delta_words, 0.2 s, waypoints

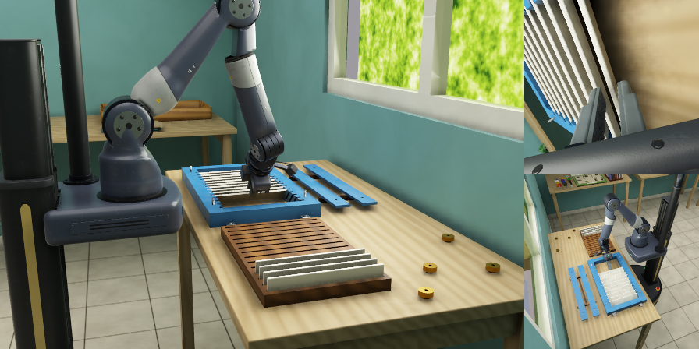R -31 424 1514, -19 70 69, 19 71 -68, 16. Base. Camera 448, 0 24 97, 100 0 0

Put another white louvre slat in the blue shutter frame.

R right 9 up 22 near 36 tipnear 2 open 2 B500500500
